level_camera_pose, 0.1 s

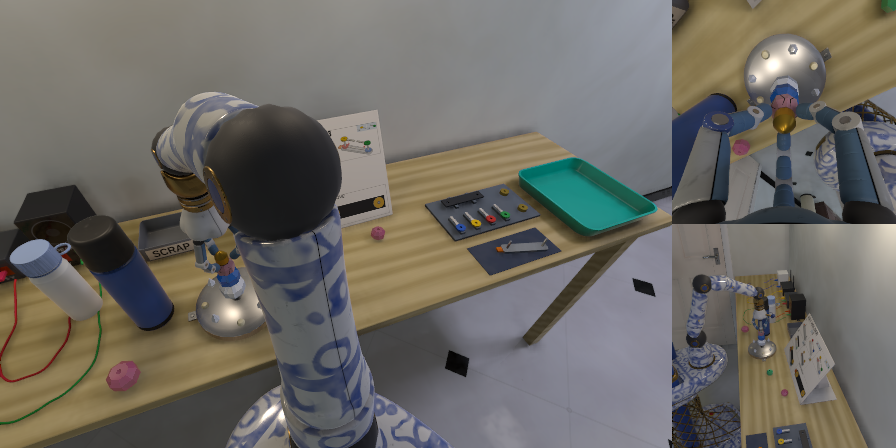R -237 518 430, -1 100 1, 74 1 -68, 33, tips 0 -24 147, 21 12 146, -21 12 147. Base. Camera 1562, 0 70 71, 100 0 0
R441630357499600501574501432033t500500500i500500500m500500500 B500500500

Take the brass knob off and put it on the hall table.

R441630357499600501571501430033
